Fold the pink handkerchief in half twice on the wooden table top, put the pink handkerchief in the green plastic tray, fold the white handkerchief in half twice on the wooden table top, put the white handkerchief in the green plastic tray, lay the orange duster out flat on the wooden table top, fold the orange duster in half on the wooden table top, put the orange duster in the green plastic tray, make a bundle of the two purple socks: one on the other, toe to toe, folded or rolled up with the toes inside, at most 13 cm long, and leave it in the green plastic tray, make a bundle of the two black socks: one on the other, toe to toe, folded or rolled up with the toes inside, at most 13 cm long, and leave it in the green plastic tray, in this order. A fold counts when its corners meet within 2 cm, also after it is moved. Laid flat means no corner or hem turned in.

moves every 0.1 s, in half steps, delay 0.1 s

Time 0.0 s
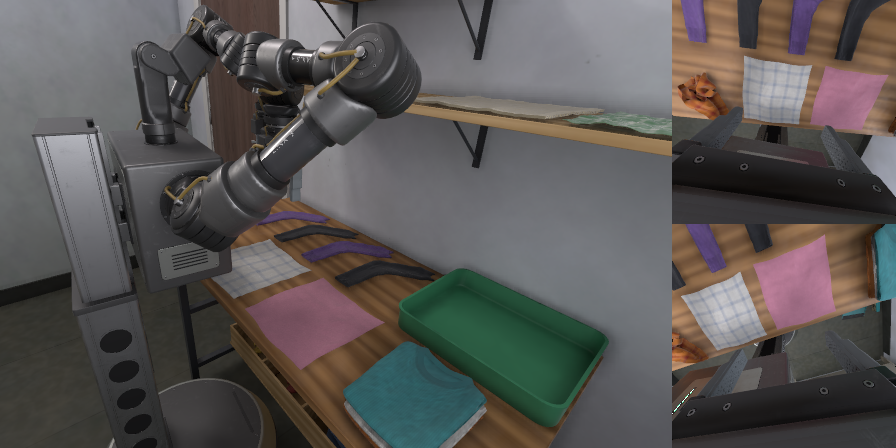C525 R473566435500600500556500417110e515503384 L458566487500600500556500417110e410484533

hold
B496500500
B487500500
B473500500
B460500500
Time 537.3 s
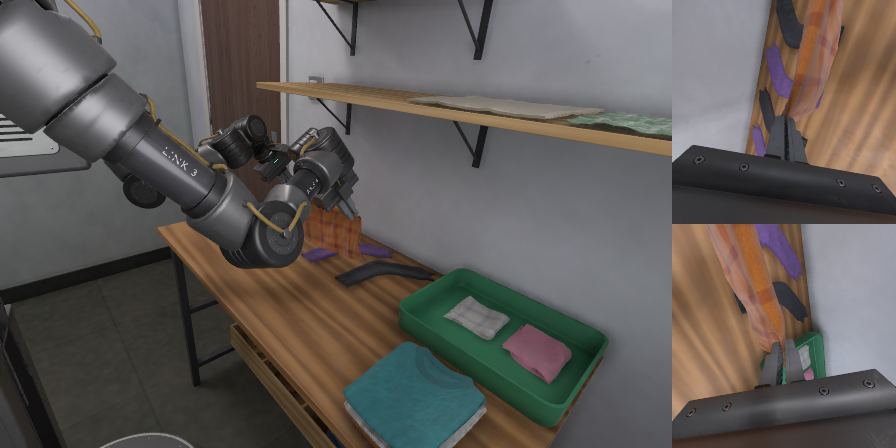C525 R515587455549581534561441553006e474562371 L474588501554580527440559446003e385576465

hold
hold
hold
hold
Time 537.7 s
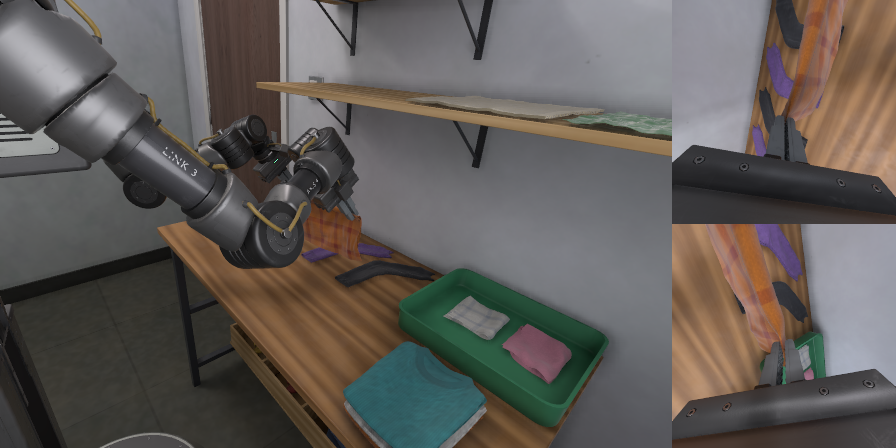C525 R515587455549581534561441553006e474562371 L474588501554580527440559446003e385576465

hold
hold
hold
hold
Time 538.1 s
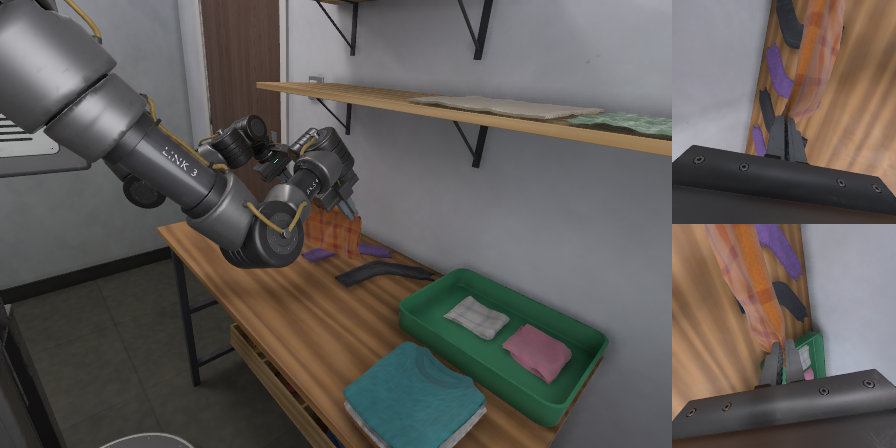C525 R515587455549581534561441553006e474562371 L474588501554580527440559446003e385576465

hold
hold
B500500499
B501500494
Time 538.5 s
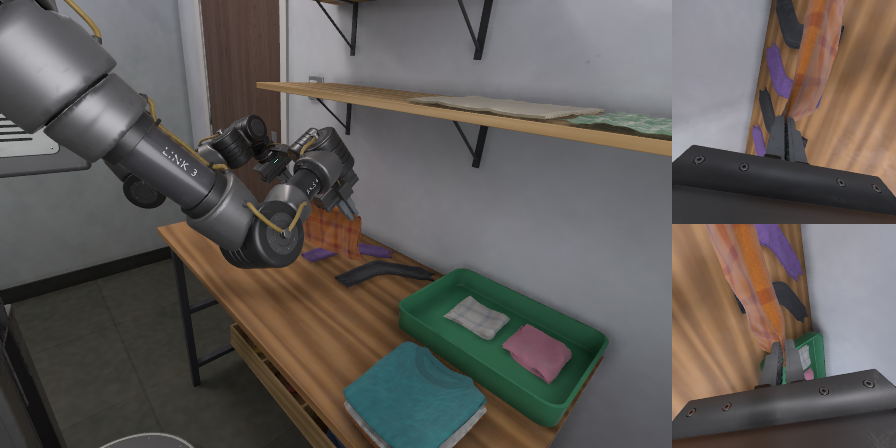C525 R515587455549581534561441553006e474562371 L474588501554580527440559446003e385576465

B502500485
B503500473
R502500496 B504500463
L502500496 B506500454
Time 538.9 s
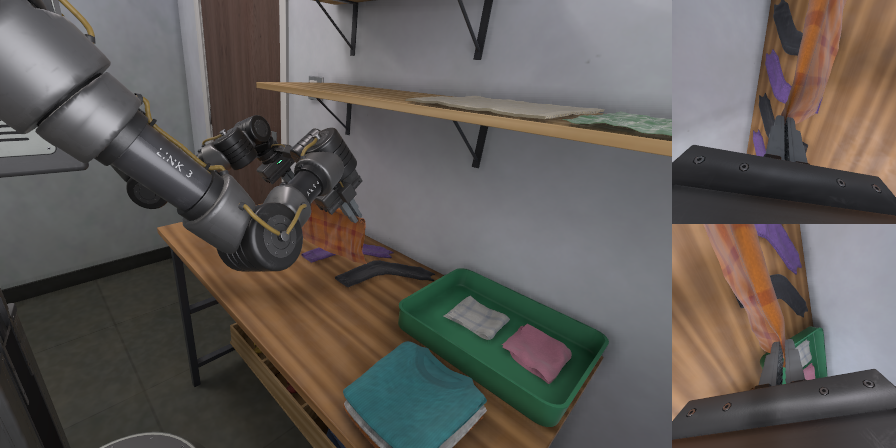C525 R518587450550581532563441551006e474562367 L479588497555580524438559449003e389576465

L502498496 B507500446
B507500439
R500500498 L502500498 B508499432
B509499426
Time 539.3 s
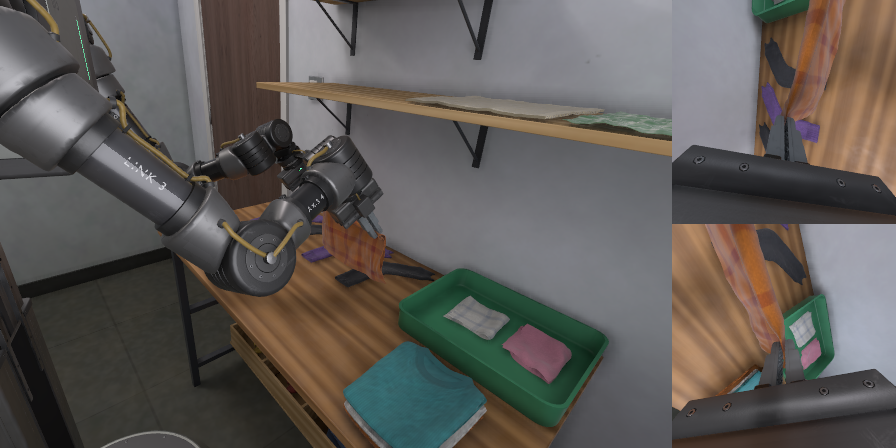C525 R530587424555581523571441539006e472562347 L500588477559580514430559460003e408576461

R500500496500502500500 B510499422
B510499419
B510499416
B510499415
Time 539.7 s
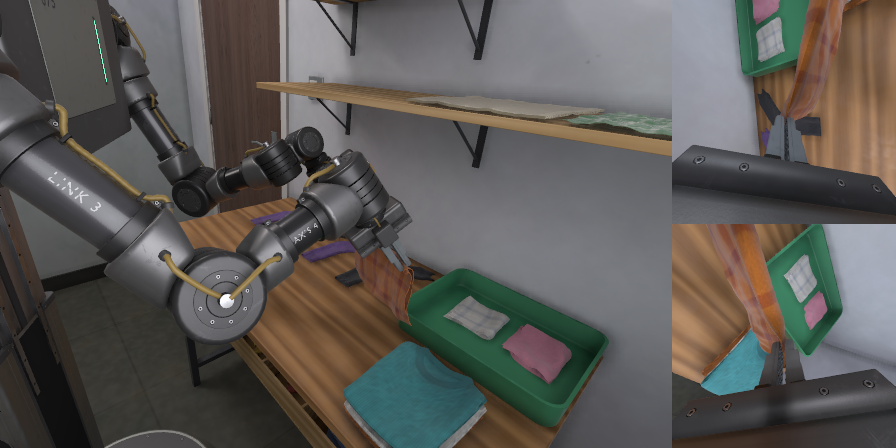C525 R538587392558581511577441524006e466562332 L519588451560580503423559475003e423576454

B510499416
B510499417
B510499421
B509499423
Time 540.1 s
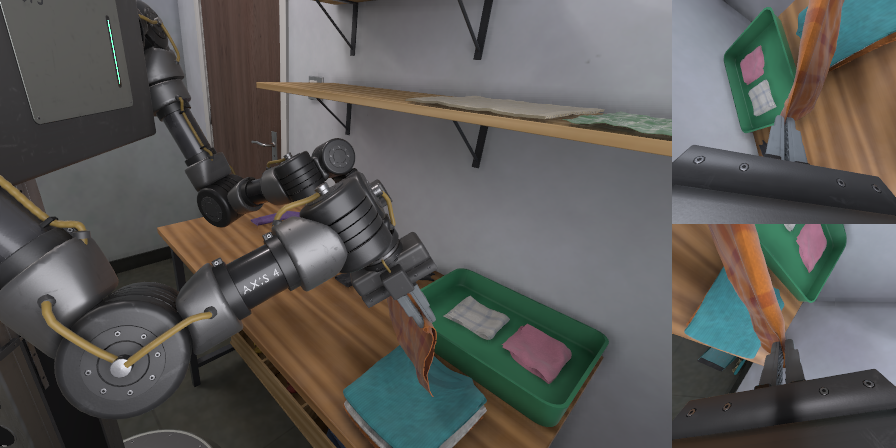C525 R538587352559581497581441505006e454562311 L534588414559580488419559494003e442576440

B509499429
B508499436
B507499443
R500500502 B505499451
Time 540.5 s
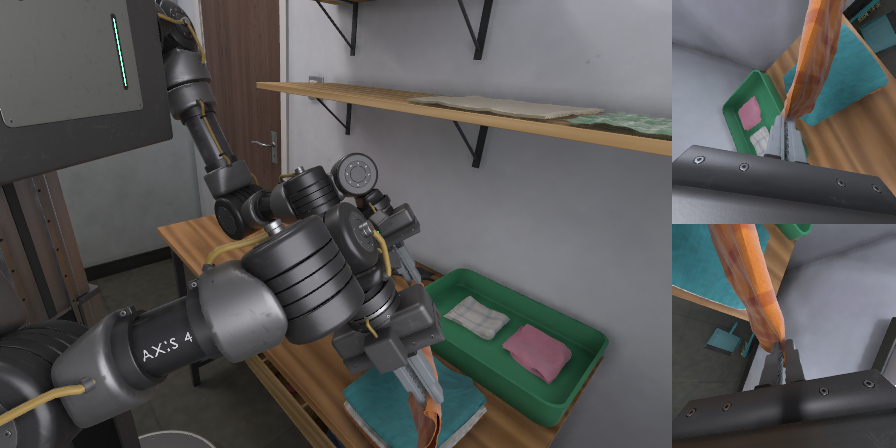C525 R531587319557581484580441488006e441562296 L540588380555580476420559511003e456576425

R500498504 B505500460
R500498504 L500498504 B504500469
B503500478
R502500502 L502500504 B501500489
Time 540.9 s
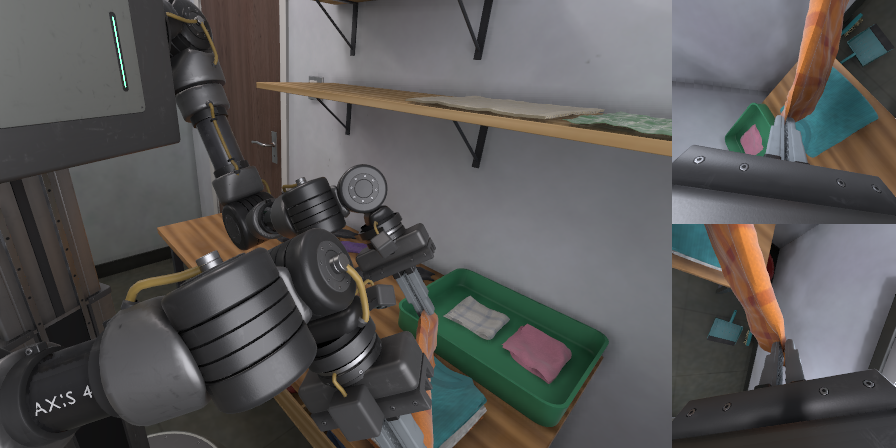C525 R524587301555581477578441478006e431562289 L540588360552580469422559521003e462576415

L500500504 B504500497
R500498504 B513500500
R502500502 B528500500
B541500501
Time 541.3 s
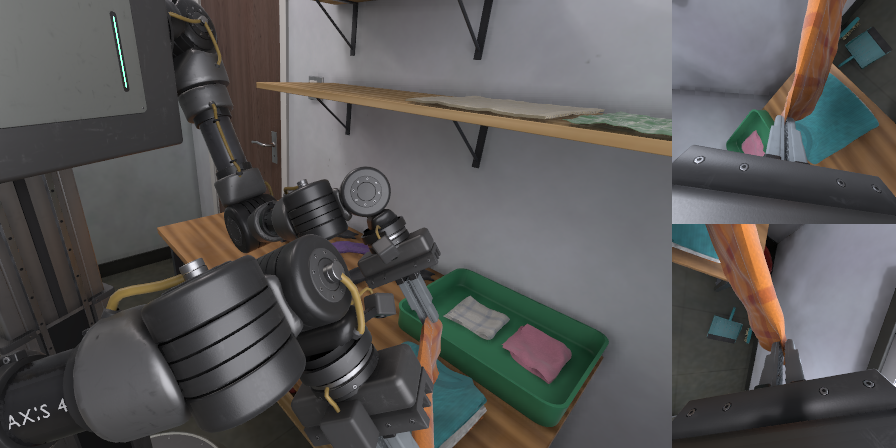C525 R524587297554580476577441476006e431562287 L541587356552579468423559522003e464576413

R512510493500498502500 L512508495502500502500 B552500502
B560500502
B565500501
L498500500 B564500501
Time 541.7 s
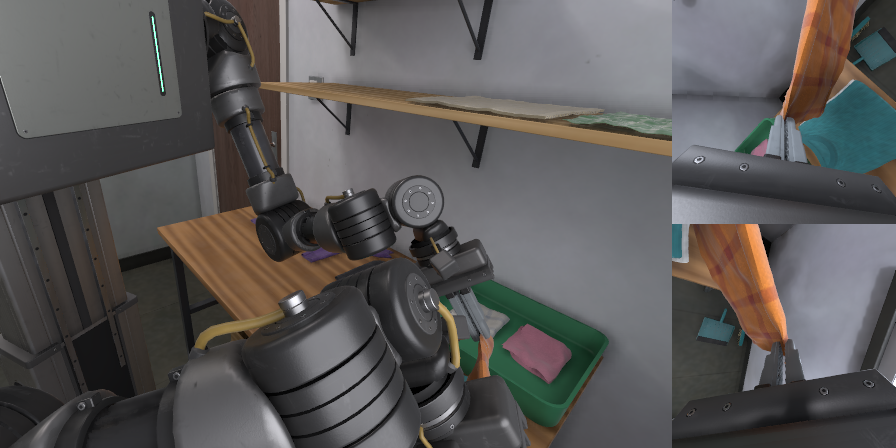C525 R547587287554581476578441477006e456562276 L564588346551580469422559523003e490576402

B561500501
B556500501
R498498500 B547500500
B536500500
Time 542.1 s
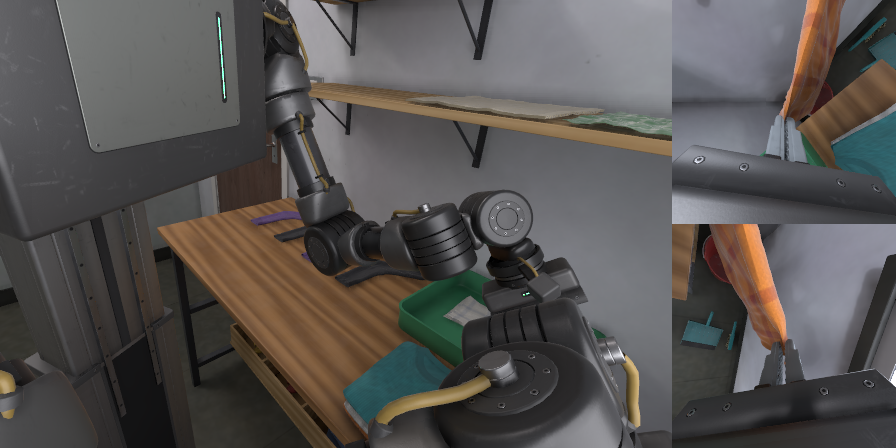C525 R567588279554581477578441477006e474561268 L584588337551580469422559523003e507576395

B522500500
B508500501
B502500507
B502500517
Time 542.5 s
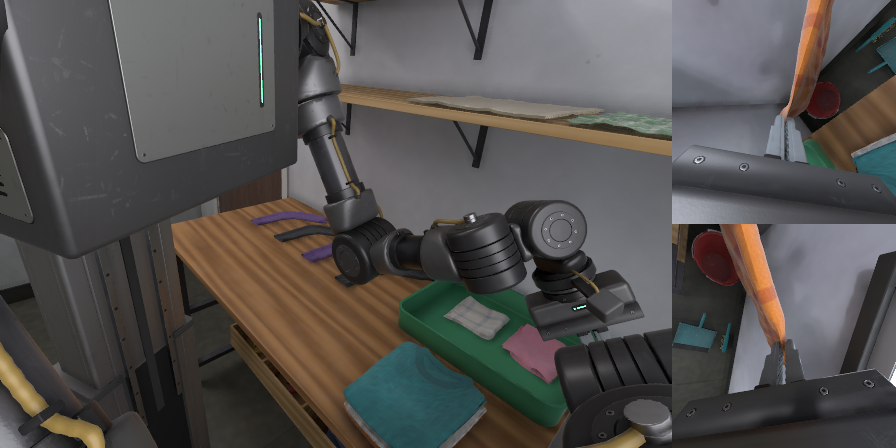C525 R578588274554581477578442478006e484562264 L595588333551580469422558523003e516576391

B505500530
R508504501 L508504503 B507500542
Re506494494 B509500554
R504500504 B510501563
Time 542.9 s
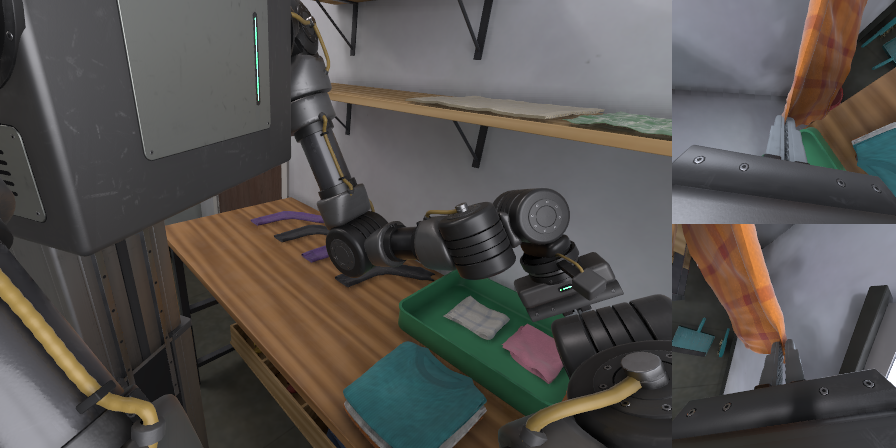C525 R584587285556581481579441484006e492562267 L596587345554580473421559516003e515576396

L498498504 B511501570
B511501575
R498500502 L498498502 B512501579
B513501582
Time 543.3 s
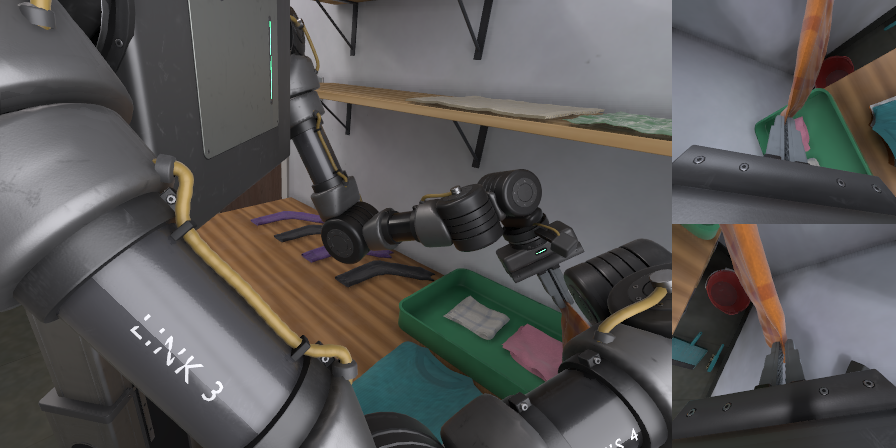C525 R601587315559581492581441499006e515561278 L601587376558580484419559501003e511576409

R502500502 B513501582
B513501580
B512501576
L496498500 B512501571
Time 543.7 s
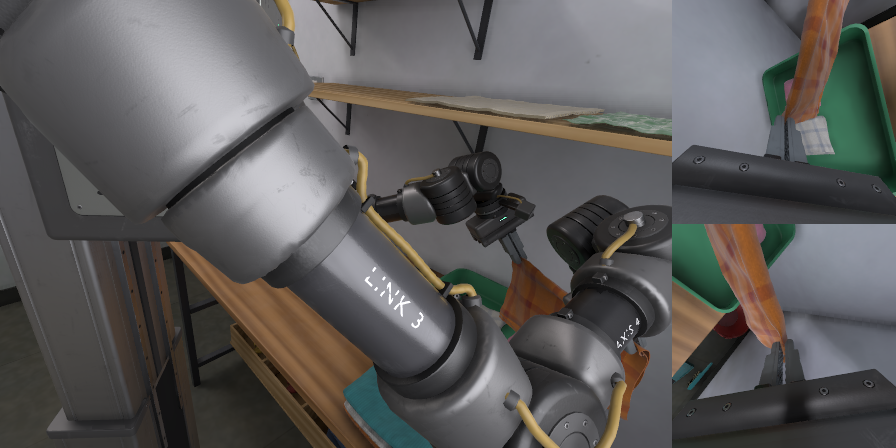C525 R613587353559581506579441518006e537561298 L599588412560580498421558482003e503576424

R498500498 B510501563
B509501555
R500500496 L500500498 B507501544
B505500532
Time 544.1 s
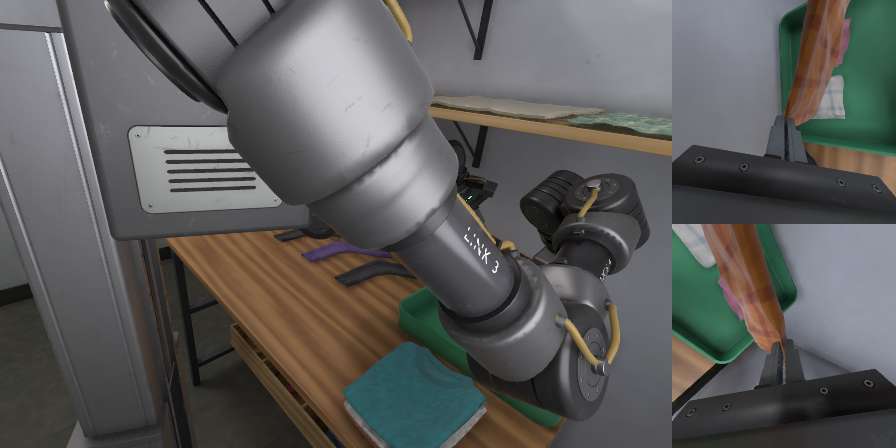C525 R615587385557581517574441533006e552561316 L590588441559580509426559467003e494576434

L500498496 B503500520
R498498496 L500498496 B501500509
R500498494 L502498496
hold
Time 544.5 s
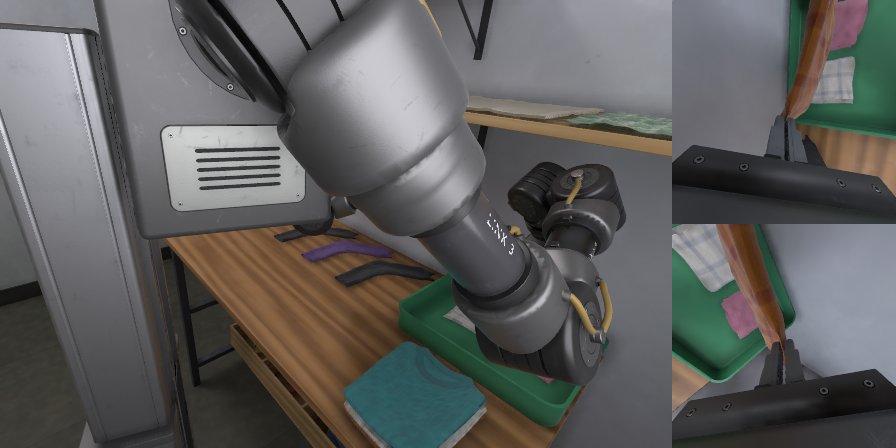C525 R615587396555581521571441538006e556561323 L586588450559580513428559462003e491576437

L500500498
hold
hold
hold
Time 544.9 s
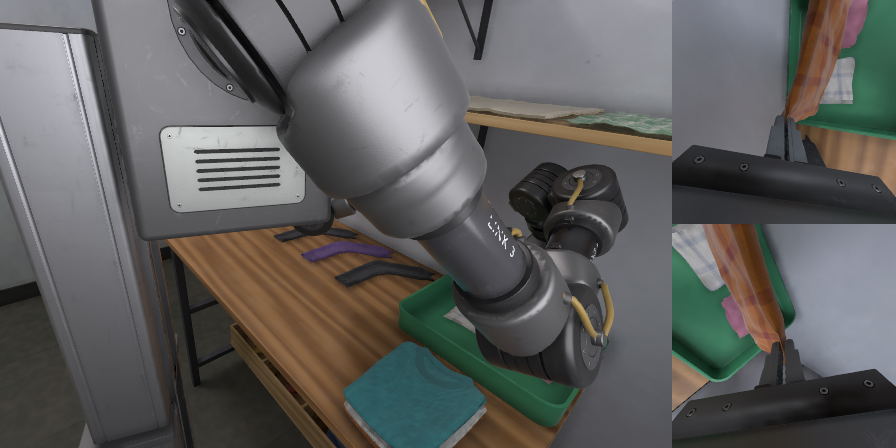C525 R615587395555581521571441538006e556561323 L586588449559580513428559462003e491576437

hold
hold
hold
hold
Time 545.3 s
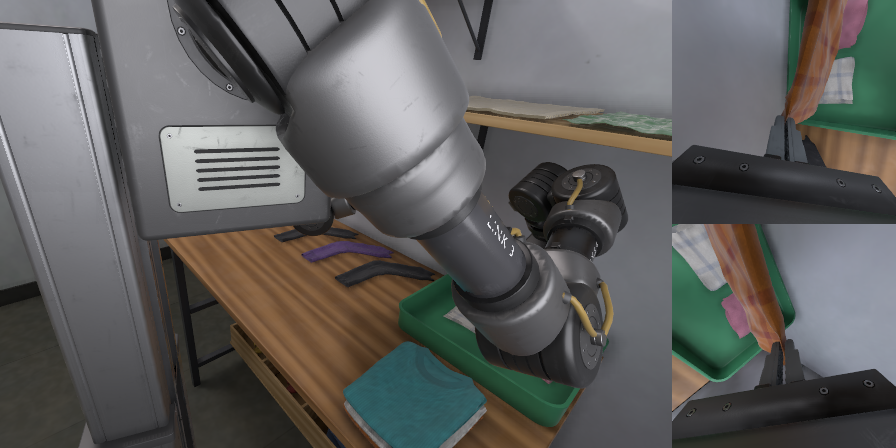C525 R615587395555581521571441538006e556561323 L586588449559580513428559462003e491576437

hold
hold
hold
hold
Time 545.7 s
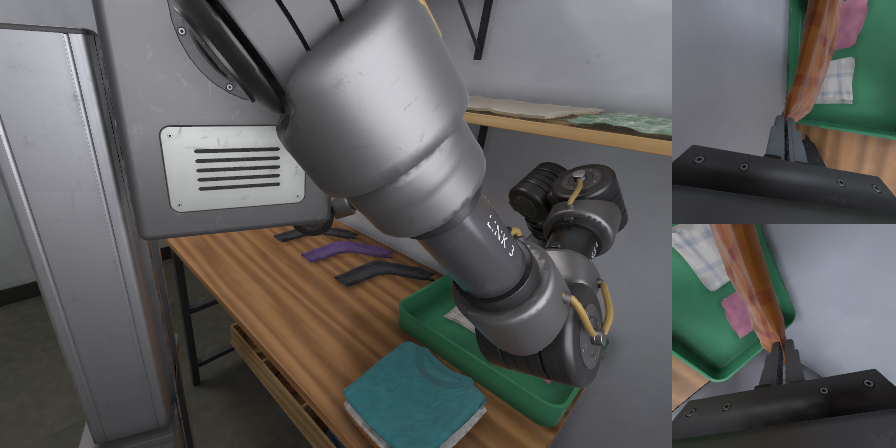C525 R615587395555581521571441538006e556561323 L586588450559580513428559462003e491576437

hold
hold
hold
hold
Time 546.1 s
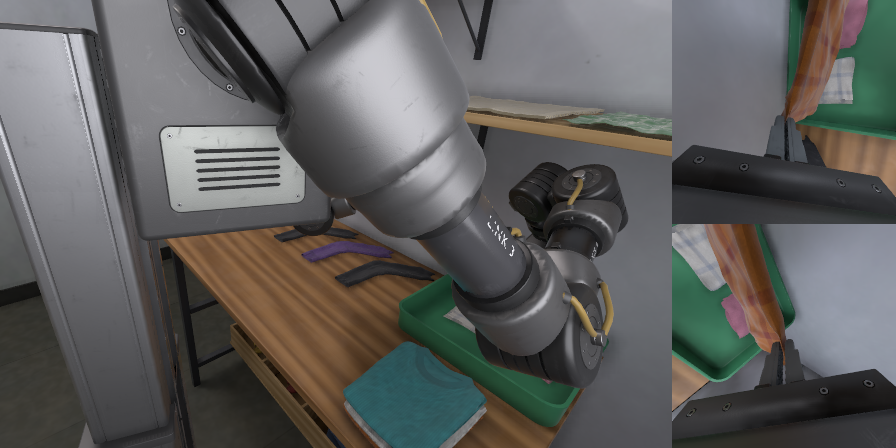C525 R615587395555581521571441538006e556561323 L586588450559580513428559462003e491576437

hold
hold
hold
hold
